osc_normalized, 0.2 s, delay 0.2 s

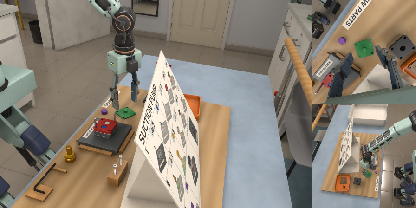R 486 141 76, 0 1 -100, 53 85 1, 68. Base. Camera 778 -587 569, -20 82 -54, 96 27 6

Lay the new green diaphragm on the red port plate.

[0.001, 0.000, -0.037, -0.004, 0.002, 0.000, 0.56, 0.000, 0.000, 0.000]
